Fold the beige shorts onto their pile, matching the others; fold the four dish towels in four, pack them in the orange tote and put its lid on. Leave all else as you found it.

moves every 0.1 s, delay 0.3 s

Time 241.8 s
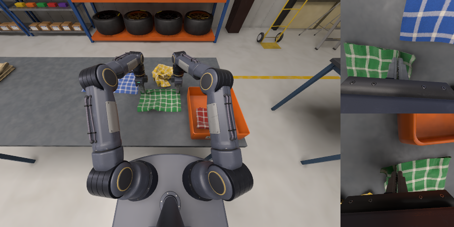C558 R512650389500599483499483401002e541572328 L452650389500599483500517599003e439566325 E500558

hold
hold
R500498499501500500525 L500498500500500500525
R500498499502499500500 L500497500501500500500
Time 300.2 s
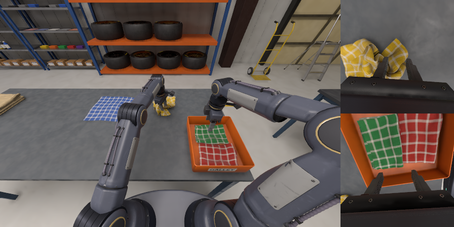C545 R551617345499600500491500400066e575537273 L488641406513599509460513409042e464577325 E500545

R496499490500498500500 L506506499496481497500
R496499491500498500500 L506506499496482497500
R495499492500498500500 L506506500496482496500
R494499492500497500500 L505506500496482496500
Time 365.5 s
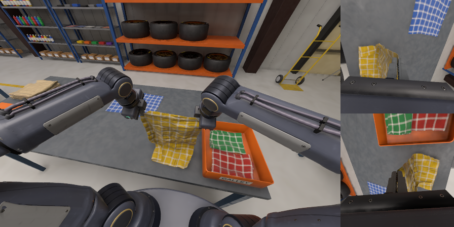C545 R534592331508591541484542411002e581535248 L467592343508591541516458589003e419537254 E510545

R504520519 L503520519
R504520519501500500500 L503520518501500500500
R504520518 L503520518502500500500
R504520518501500499500 L503520518
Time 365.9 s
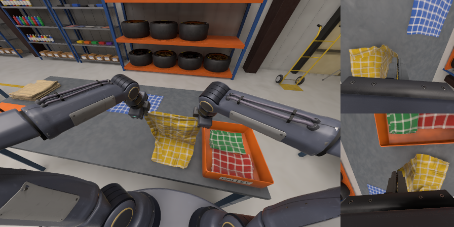C545 R536601339508591541484542411002e582536257 L469601351508591541516458589003e424535261 E510545

R504520519502500499500 L503520519
R504521519 L504520519501499500500
R504520518 L503519519
R504520518501500500500 L503519519502500500500
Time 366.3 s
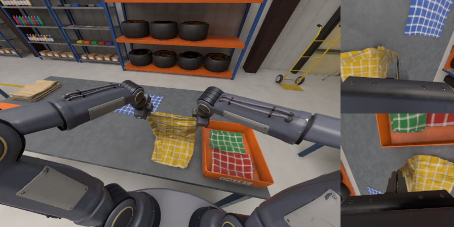C545 R537610347508590542484543411002e582539265 L470610359508590542516457589003e428534269 E510545

R504520518 L503520518
R504520518501500500500 L503520517
R504520519 L503520518501500500500
R504519518502500499500 L503519518
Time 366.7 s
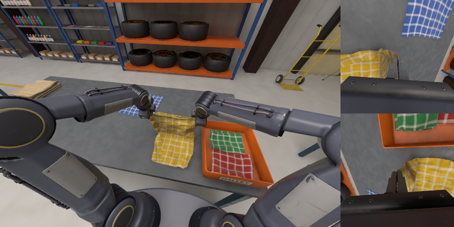C545 R538619355508590543484544412002e582542273 L472619368508590543516456588003e433534279 E510545

R504519517 L503519518502499500500
R504519517502500499500 L503519517502499499500
R504520517502500500500 L503519517502500499500
R503519517502500500500e500514519 L503519517502500500500
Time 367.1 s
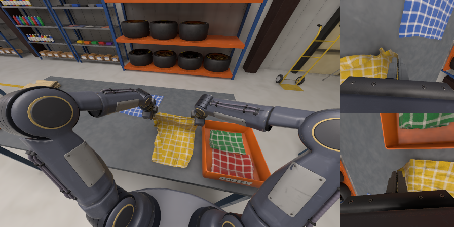C545 R540627364508589544485545412002e581546281 L473627375509589544516455588003e438536288 E510545

R504520517 L503519518502500500500
R504519518502500499500 L503519518502500500500
R504519518 L503519518
R503518518502500499500 L503518518502500500500
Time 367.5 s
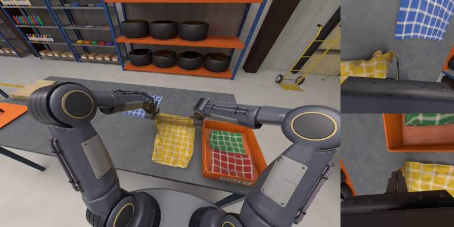C545 R541636371508588546485547413002e581550289 L475636383509588546516453587003e442540297 E510545

R504517518502500500500 L503517518
R504517519 L503517519
R504516520 L503516520
R504515520 L503515520
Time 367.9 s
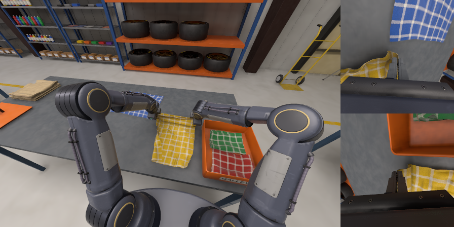C545 R543644379509587548485549414002e580556296 L476644391509587548516451586003e446544306 E510545

R504515521 L504515521
R504515521 L504514521
R504514520 L503513520
R503508512 L502508512
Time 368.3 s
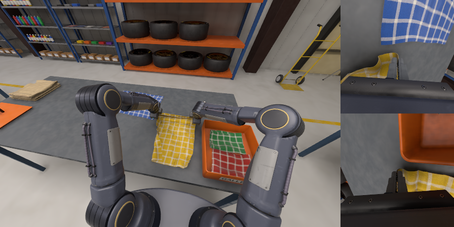C545 R544651387509587549485550414002e579562302 L477651399509587548516451586003e448551314 E510545

L501502504
R501500499
hold
hold
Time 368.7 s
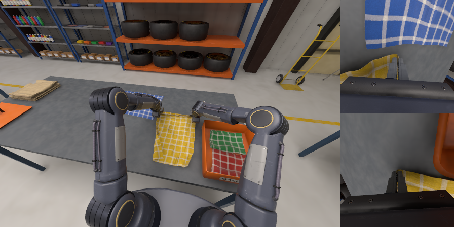C545 R546657395509587549485550415002e577569307 L479657407509587548516451586003e450557321 E510545

hold
L499498499
hold
hold
hold
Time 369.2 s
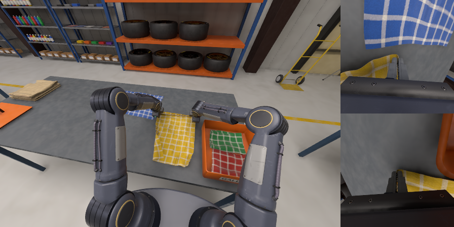C545 R546657395509587549485550415002e577569308 L479657407509587549516451585003e450558321 E510545

E494508
E480527
E464548
E458554
E468541
hold
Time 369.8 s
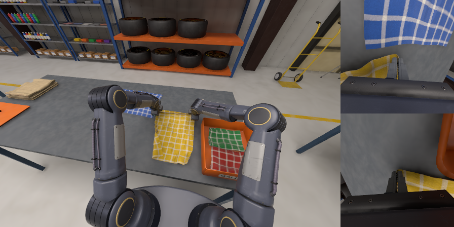C547 R542656397508587549487550414002e576568310 L475656407508587549514451586003e448557320 E509547

hold
hold
hold
hold
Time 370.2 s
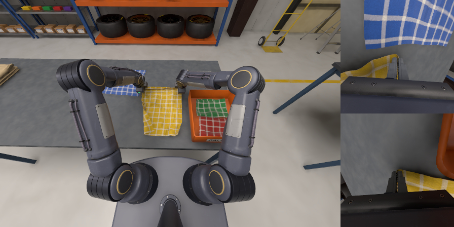C558 R517652404500587550500550413002e563565323 L449652405501587549501451587003e435553315 E500557

hold
R501501498500501500522 L499499499501500500522
hold
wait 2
R500499499
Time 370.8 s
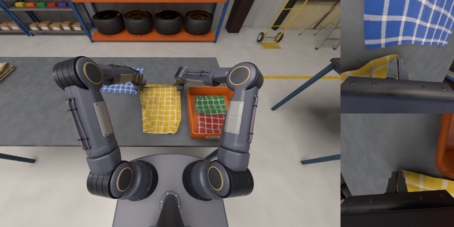C558 R516652405500586550500550414002e562564324 L448652405501587550501450587003e435553315 E500558

hold
hold
hold
hold
hold
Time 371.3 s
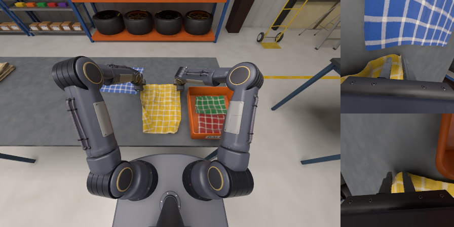C558 R516652405500587550500550413024e562564324 L448652405501586550501450586024e435553315 E500558

L501500499
hold
L501500499
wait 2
R500501499496499500500 L501500501496500500500
R500501500492499500500 L500500502492499500500
R500501502490500500500 L499500504490499500500
R500500503490500500500 L500500504491500500500
R499500505493500500500 L500499506494500500500
